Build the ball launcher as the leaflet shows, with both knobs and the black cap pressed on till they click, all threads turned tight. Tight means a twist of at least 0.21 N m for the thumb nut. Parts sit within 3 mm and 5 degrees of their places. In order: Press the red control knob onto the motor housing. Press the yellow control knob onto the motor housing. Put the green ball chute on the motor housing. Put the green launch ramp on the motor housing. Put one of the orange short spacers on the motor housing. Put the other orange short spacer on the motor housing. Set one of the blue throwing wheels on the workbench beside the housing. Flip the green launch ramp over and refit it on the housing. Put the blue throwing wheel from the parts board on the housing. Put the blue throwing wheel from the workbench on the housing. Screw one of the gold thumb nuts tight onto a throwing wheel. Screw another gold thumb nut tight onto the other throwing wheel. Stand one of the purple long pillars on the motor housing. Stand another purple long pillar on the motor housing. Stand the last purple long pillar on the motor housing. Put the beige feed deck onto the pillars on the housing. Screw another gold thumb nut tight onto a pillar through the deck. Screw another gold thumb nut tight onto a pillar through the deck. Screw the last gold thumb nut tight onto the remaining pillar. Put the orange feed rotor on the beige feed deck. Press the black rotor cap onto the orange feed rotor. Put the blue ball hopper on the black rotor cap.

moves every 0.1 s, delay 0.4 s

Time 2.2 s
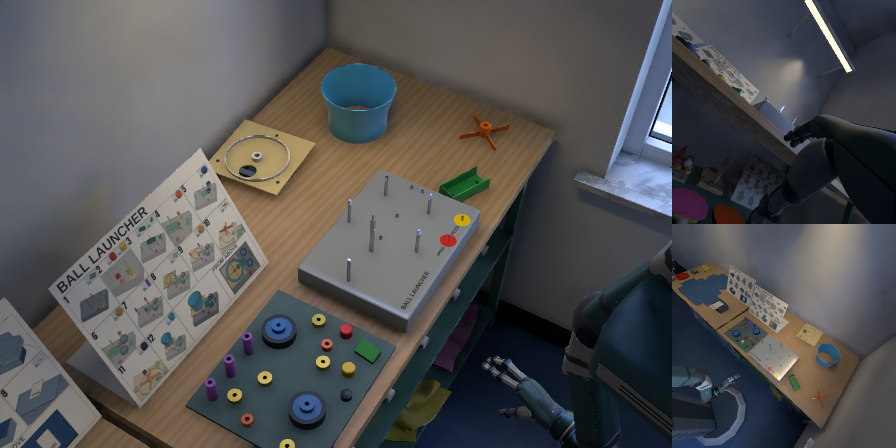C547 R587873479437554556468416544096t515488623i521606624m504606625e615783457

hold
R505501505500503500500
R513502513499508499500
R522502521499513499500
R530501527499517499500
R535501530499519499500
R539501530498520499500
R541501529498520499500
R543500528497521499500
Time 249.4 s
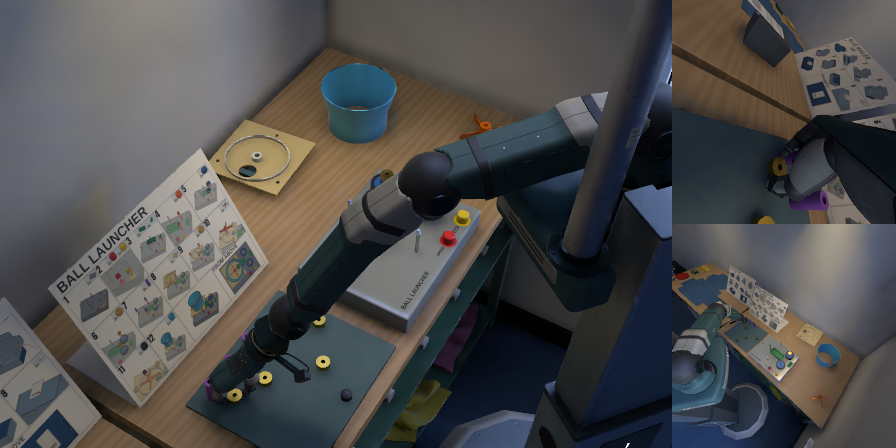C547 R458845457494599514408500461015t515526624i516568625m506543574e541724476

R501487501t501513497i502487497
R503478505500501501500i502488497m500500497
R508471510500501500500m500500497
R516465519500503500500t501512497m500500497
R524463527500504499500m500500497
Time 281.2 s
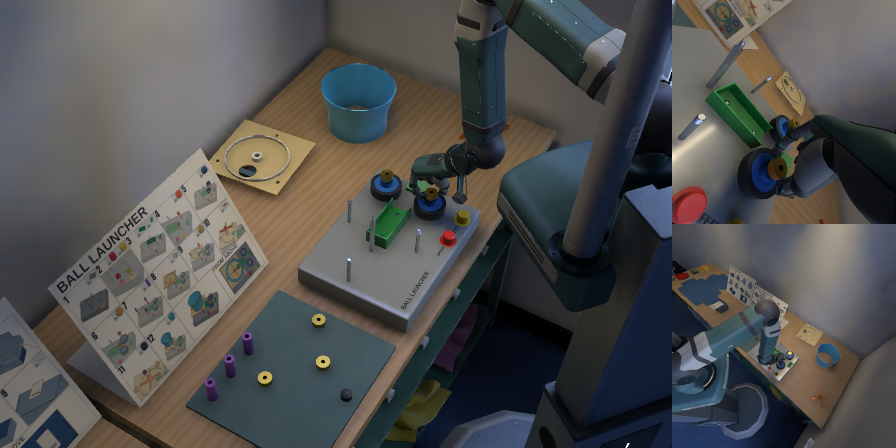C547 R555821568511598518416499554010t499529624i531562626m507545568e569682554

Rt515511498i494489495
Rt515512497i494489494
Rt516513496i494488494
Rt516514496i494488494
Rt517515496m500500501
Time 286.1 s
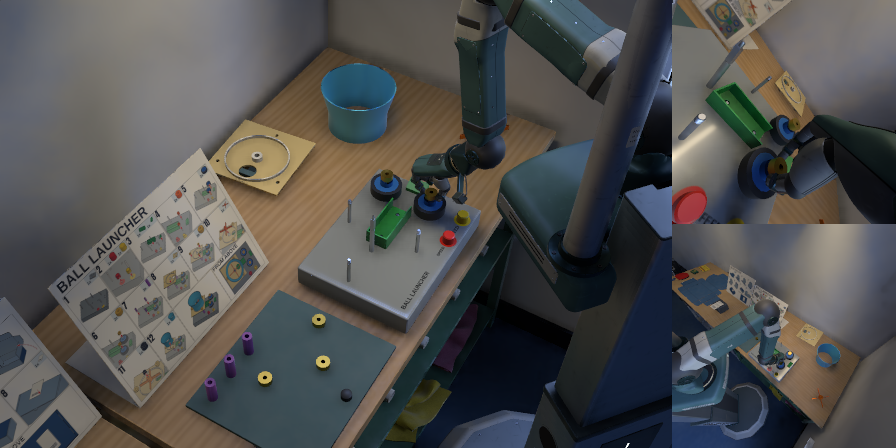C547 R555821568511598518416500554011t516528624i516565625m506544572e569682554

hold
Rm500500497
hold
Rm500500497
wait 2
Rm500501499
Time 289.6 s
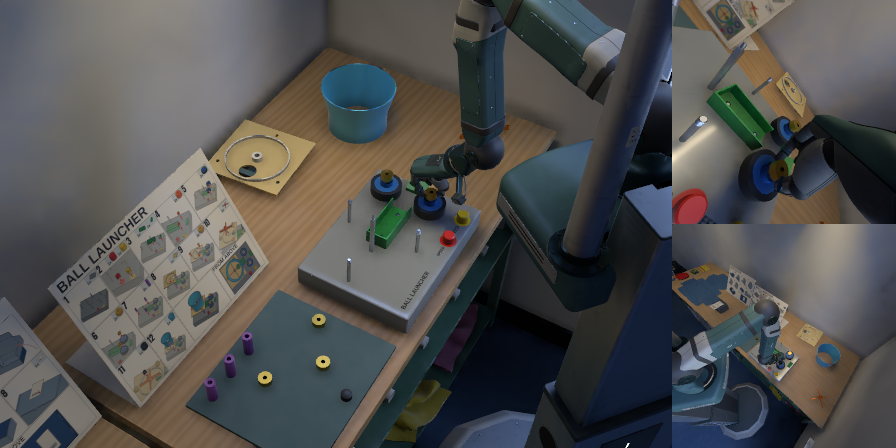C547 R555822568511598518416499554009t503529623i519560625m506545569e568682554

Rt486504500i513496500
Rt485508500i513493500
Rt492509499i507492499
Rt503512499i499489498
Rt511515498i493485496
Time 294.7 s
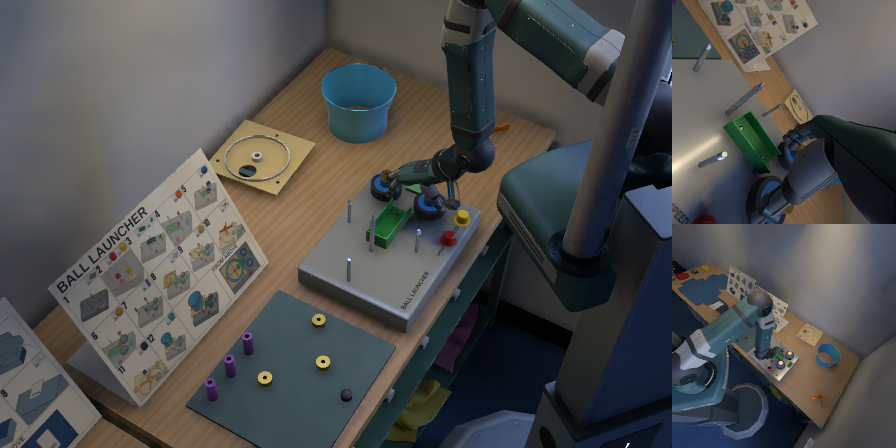C547 R547818559509598519410499544096t515488623i523605624m506600626e562678546

R482474481500493500500t500512500i500488500m500488500
R473478472499491500500t500514500i500488500m500488500
R466483466498490501500t500513500i500488500m500488500
R462489461497489501500t500506500i500498500m500497500
R461493460497490501500t500501500i500497500m500497500
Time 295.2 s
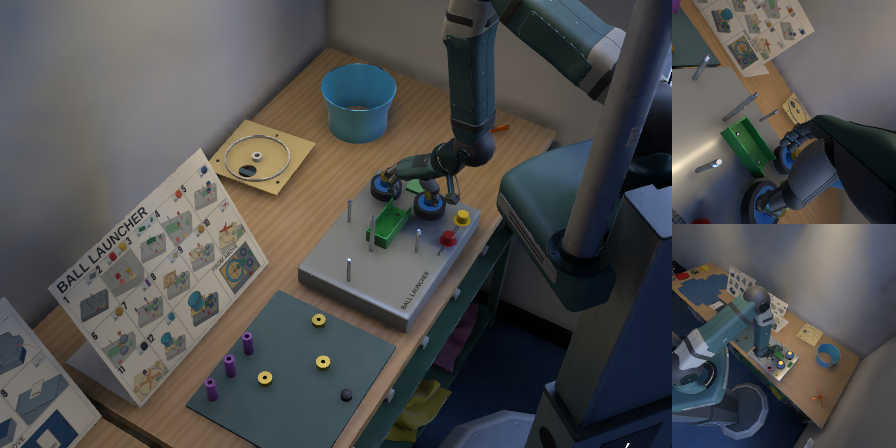C547 R545812558508598519409499542072t515503624i524590625m506591625e563672543

R461497459496490501500t500503500i500497500m500497500
R460499459496491501500t501513498i499491499m500492498
R459501458496492501500t500503500i500498500m500498500
R460503458496492501500t500498500i500502500
R461505458496493501500
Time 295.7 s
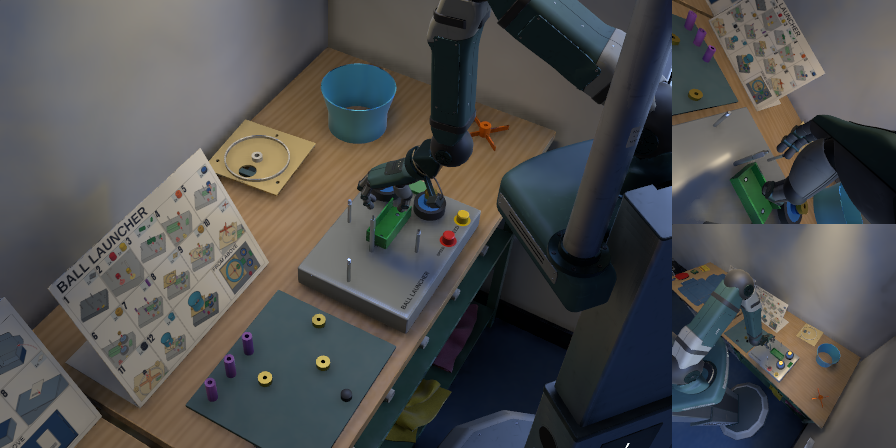C547 R528804541504598518403499525045t515517624i524577625m506578625e557664527

R461506459496494501500
R461507459496494500500m500501500
R461507459496494500500
R462509459496495500500
R461509459496495501500
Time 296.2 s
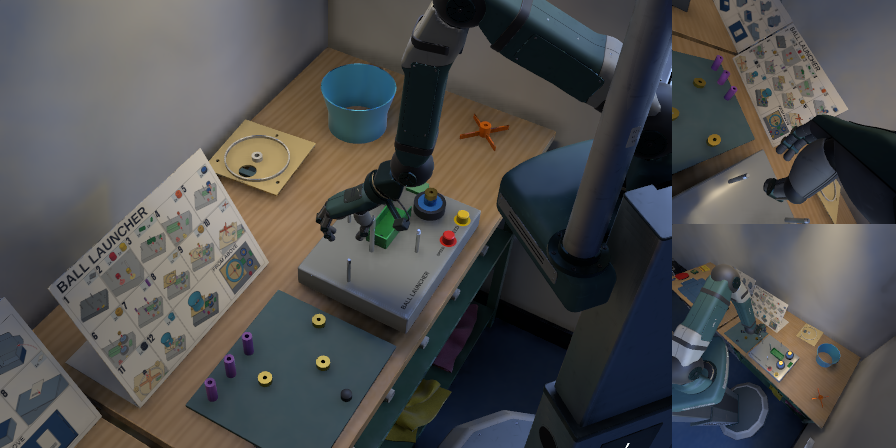C547 R508805521501599512401499511039t515520624i523574625m506574625e550665512

R461510459497495501500
R462511459497495500500
R462512460497496500500
R462512460497496500500
R462513461498496500500
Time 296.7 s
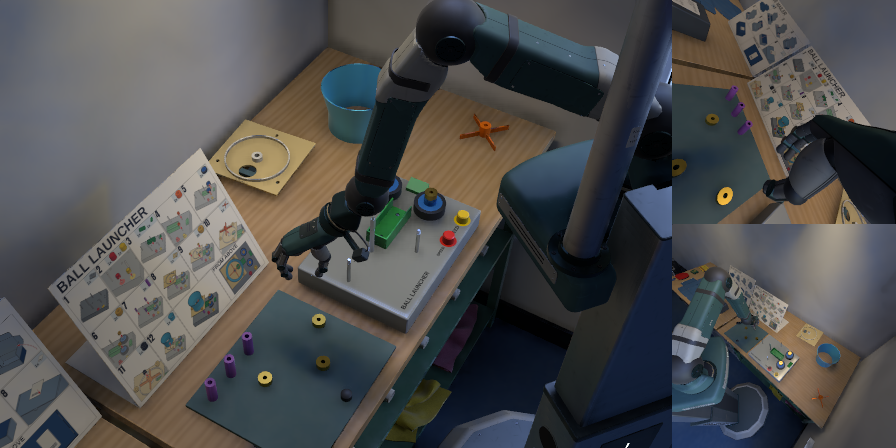C547 R488809501500600505400500501041t515519624i524575625m506575625e544673499

R463514461498495500500
R463516461499495501500
R464517462499495501500
R467517466500495501500
R472516471500496501500
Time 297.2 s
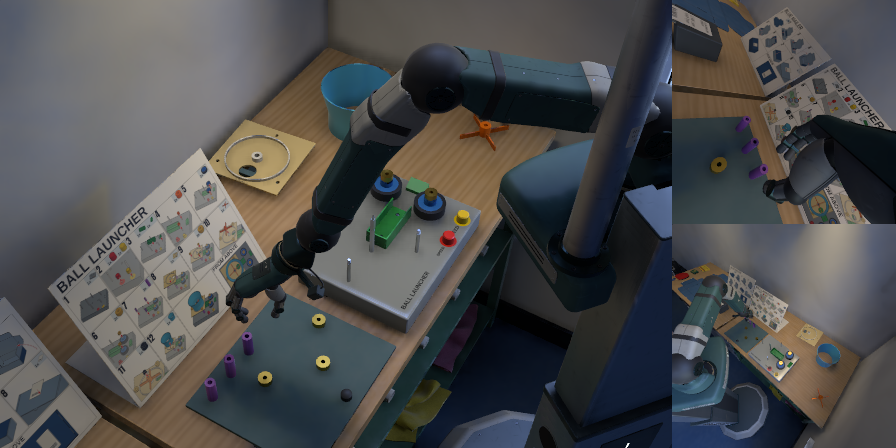C547 R468816481501600501400501493041t515519624i524575625m506575625e540686488

R479516478500497501500
R487516486
R494514493
R498510498
R500505500500500501500
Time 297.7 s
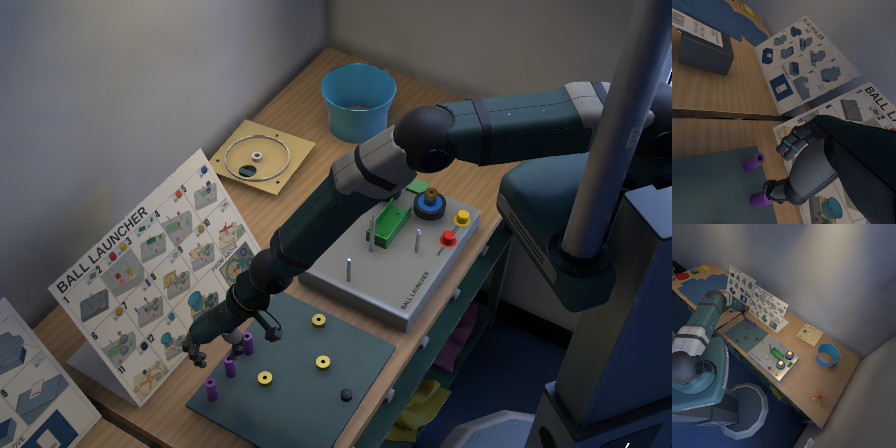C547 R450824463501600500401501485041t515519624i524575625m506575625e538707480

R500502500
hold
hold
hold
hold
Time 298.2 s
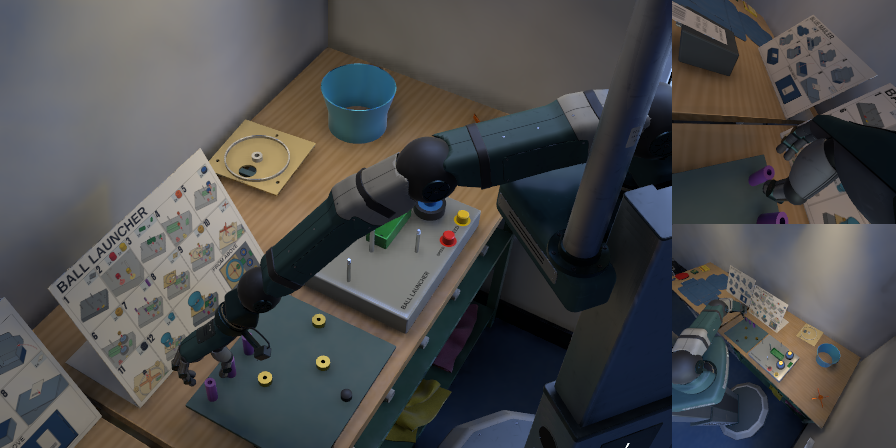C547 R447830459501600500401501483041t515519624i524575625m506575625e539719479

hold
R501500501
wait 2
R501499500
hold
R500500500t500505500i500495500m500495500
R500505500
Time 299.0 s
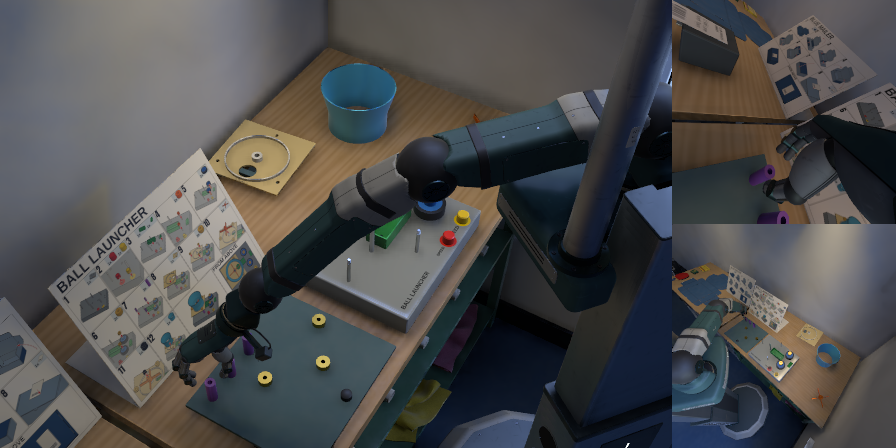C547 R447830459501600500401501483041t515519624i524575625m506575625e539719479

R501511500500500501500i500495500m500495500
R501515500t500504500i500495500m500495500
R500513500i500495500m500495500
R501510500t500503500i500495500m500495500
R501506500t500504500i500495500m500495500
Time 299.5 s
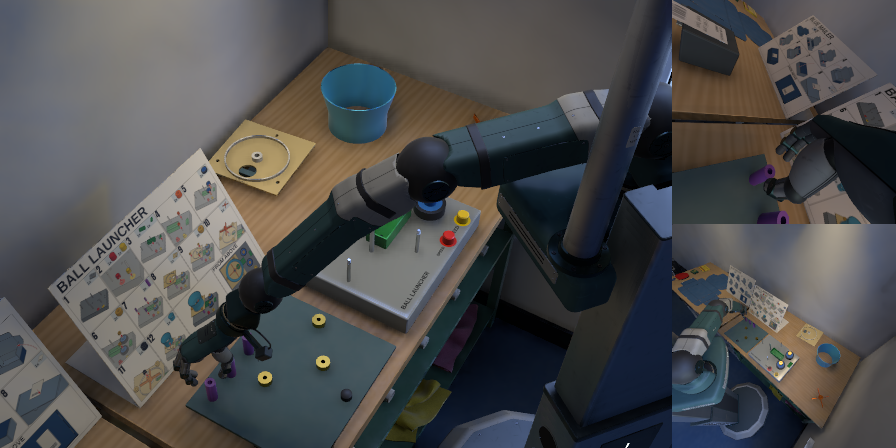C547 R447831459501600500401501483034t515522624i524572625m506571625e540719479

R500503500t500504500i500495500m500495500
Rt500504500i500495500m500495500
Rt500504500i500495500m500495500
Rt500504500i500495500m500495500
Rt499500500i500498500m500499500
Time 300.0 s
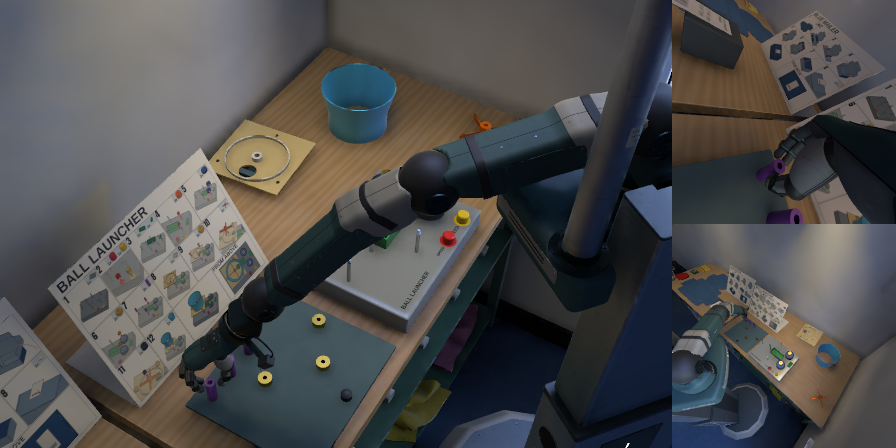C547 R447837459500600500401500483022t515527624i524564625m506564625e541726479

Rt500505499i500498499m500498499
Rt501511497i499496498m500496497
Rt502514496i499495498m500494497
R500495500t501513496
R500488500t501513496i499494498m499493497
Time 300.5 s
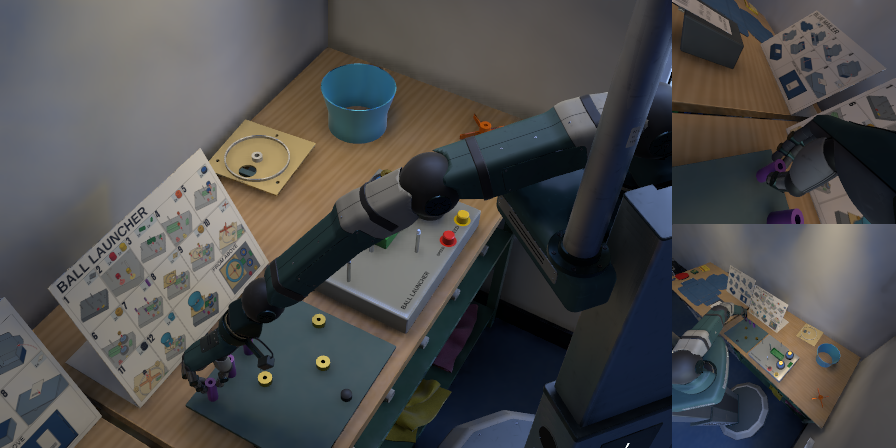C547 R447837459500600500401500483014t515530625i524559626m506559626e541727479

R501478502
R504471505
R509465515500502500500
R516463526500504499500
R522466536500506499500
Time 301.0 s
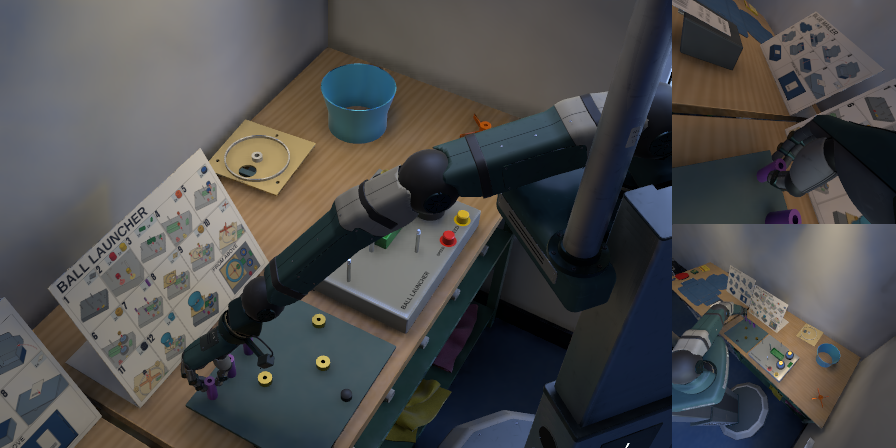C547 R447835459500600500401500483012t515532624i524558625m506559625e540724479

R526471541500506499500
R528477544500507499500
R528480546500507499500
R529483547501507499500
R529485548501508499500
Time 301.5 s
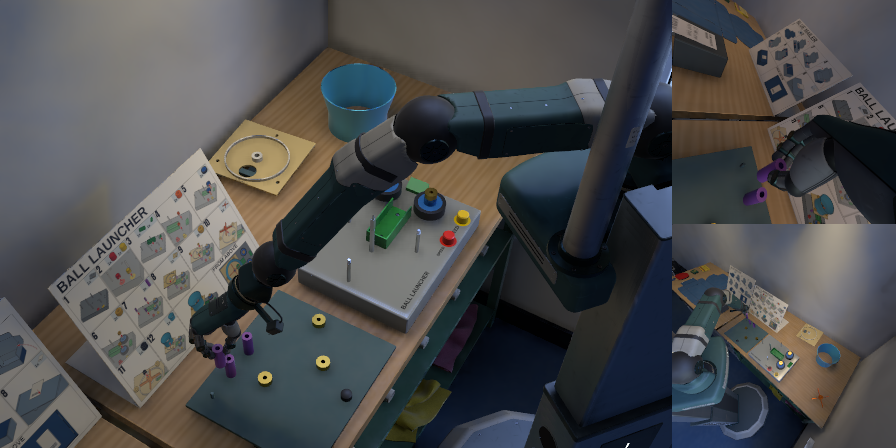C547 R453819468499600500401499488011t515532624i524558625m506559625e538699483

R530487549500509499500
R530489549500509500500
R530491549501509500500
R529492549501509499500
R529493550500510499500
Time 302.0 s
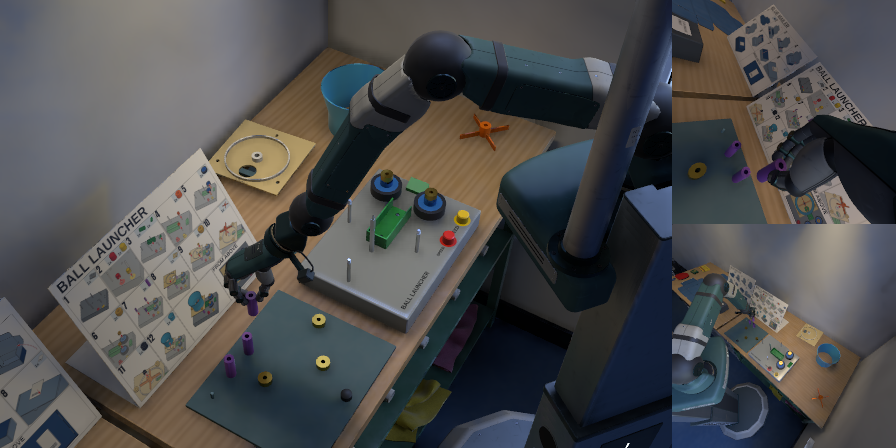C547 R467808491499600500400499501011t515532624i524558625m506559625e541680494

R530493550500511499500
R531494549500511500500
R531495549501511500500
R530497550501511500500
R530498550501511499500
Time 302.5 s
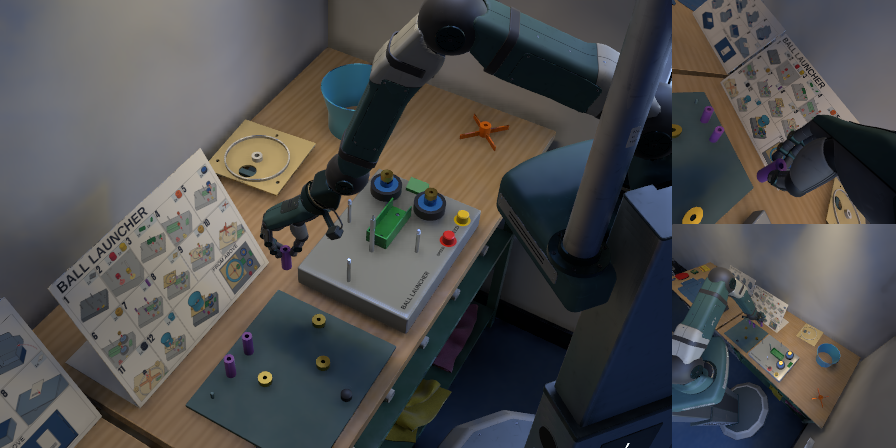C547 R482804514500600501401499517011t515532624i524558625m506559625e546670507

R531499550500512499500
R530500549500512500500
R528503545500511500500
R525505540500509500500
R519507530500507499500
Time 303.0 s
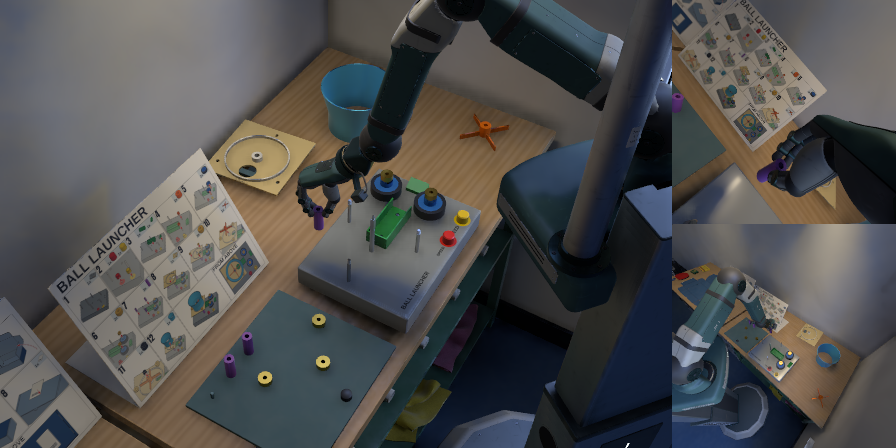C547 R498802539500600501407499536011t515532624i524558625m506559625e553666521

R514509521500505500500
R507510512
R503509505
R501506502
R501502501500500500500i498493498
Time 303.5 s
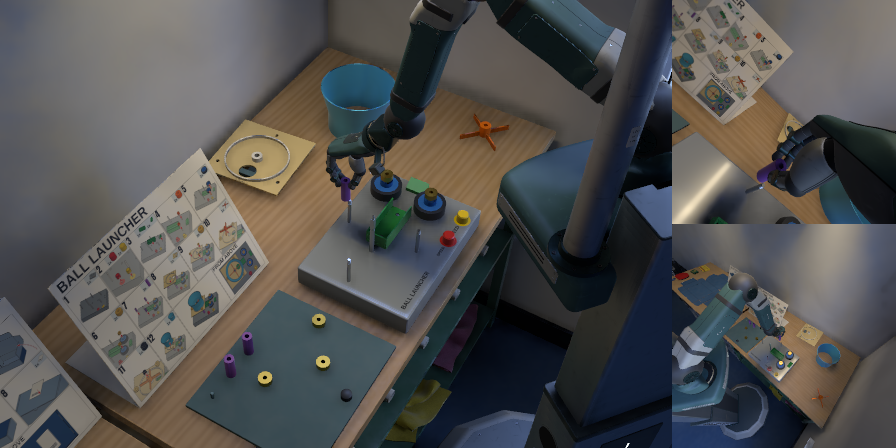C547 R510803559500600501415500552011t515532624i524558625m506559625e559666533

R501501500
hold
hold
hold
hold
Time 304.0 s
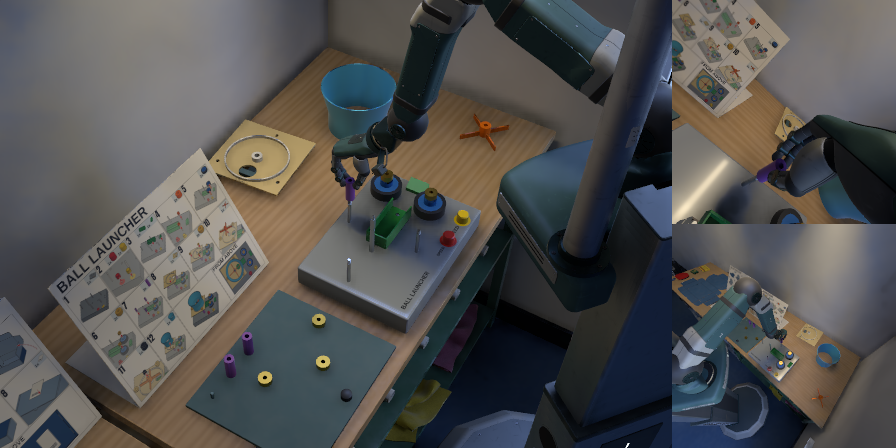C547 R512807562500600501416500554011t515532624i524558625m506559625e558669536

hold
R500500500500501501500
R500501500499503502500
R501503500499503503500
R501504500500502502500
R500505500500501501500
R499505501
R500505500
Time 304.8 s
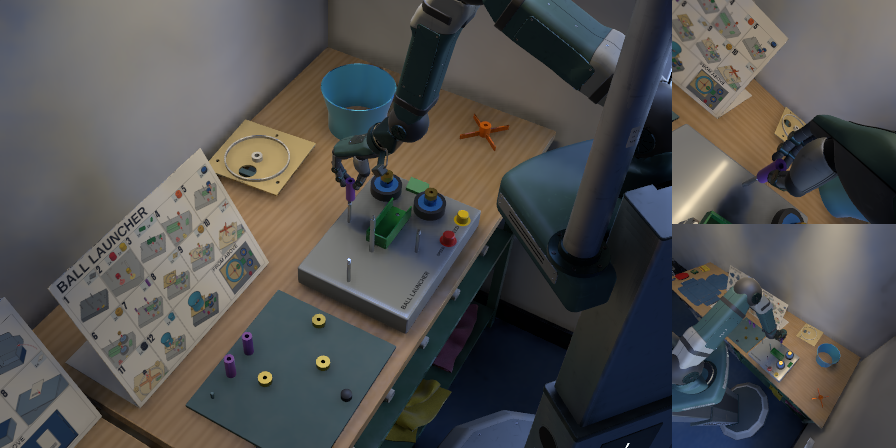C547 R512807562499600500417499556011t515532624i523558626m506559625e558670536

R500506500
R500506500
R500506500
R500506500
R501506500
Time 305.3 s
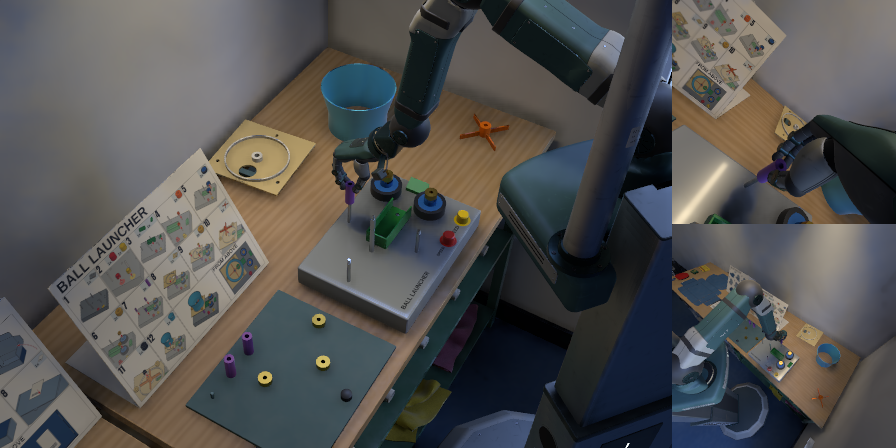C547 R512810562497600500418497557011t515532624i523558626m506559625e557672536

R501506500
R500505500
R500505500
R500506500
R500506500
